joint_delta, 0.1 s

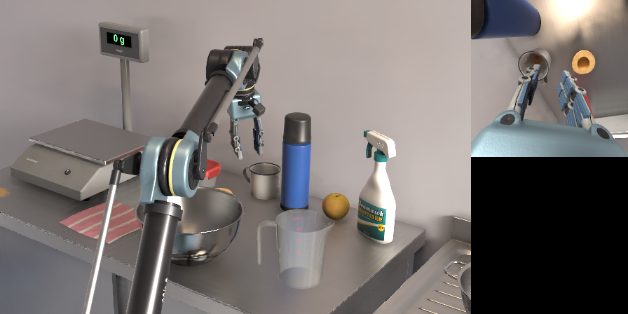R joints -21 36 78 -4 82 -30, 1070 298 153, 15 -1 -99, -78 62 -13, 45. Camera -567 -856 907, 75 55 -36, 59 -81 1

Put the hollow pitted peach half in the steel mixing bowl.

R484468538512521424540
